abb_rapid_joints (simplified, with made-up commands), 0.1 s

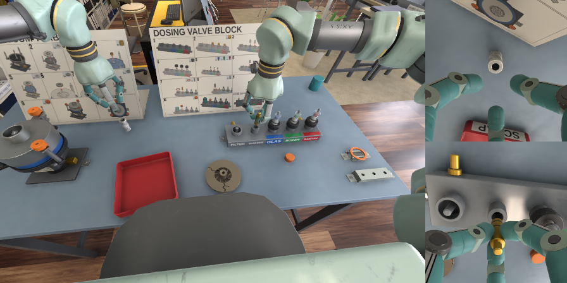R joints 106 39 -103 104 -110 103 -36, 484 -191 101, -2 -1 -100, -40 -92 2, 8, tips 0 -11 146, 11 6 146, -11 6 146. L joints 112 38 -113 82 -102 100 -24, 566 264 125, 0 0 -100, 85 -53 0, 33, tips 0 24 147, 21 -12 147, -21 -12 147. Torso joints 301. Base. Head -6 52. Camera 101 -7 488, 61 -6 -79, -10 -99 0
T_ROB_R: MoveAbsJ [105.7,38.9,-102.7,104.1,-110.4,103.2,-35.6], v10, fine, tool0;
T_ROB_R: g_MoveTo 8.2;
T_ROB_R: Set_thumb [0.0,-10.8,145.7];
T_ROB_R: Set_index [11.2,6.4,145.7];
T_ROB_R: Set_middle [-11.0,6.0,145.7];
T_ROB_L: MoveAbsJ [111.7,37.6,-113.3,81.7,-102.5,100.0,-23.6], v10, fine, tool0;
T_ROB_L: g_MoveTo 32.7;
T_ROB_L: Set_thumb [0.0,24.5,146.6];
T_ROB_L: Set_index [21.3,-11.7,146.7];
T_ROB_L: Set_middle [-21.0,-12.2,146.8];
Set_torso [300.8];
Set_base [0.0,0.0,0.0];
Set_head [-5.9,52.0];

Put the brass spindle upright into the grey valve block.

T_ROB_R: MoveAbsJ [104.8,38.9,-102.9,104.3,-110.9,102.4,-35.0], v40, fine, tool0;
T_ROB_R: g_MoveTo 0.0;
T_ROB_R: Set_thumb [0.0,1.8,138.8];
T_ROB_R: Set_index [-5.2,-2.2,135.8];
T_ROB_R: Set_middle [5.0,-3.7,134.9];
T_ROB_L: g_MoveTo 33.0;
T_ROB_L: Set_thumb [0.0,24.5,147.1];
T_ROB_L: Set_index [21.6,-11.8,146.8];
T_ROB_L: Set_middle [-21.3,-12.5,147.0];
Set_base [-0.1,-0.1,0.0];
Set_head [-5.7,52.0];
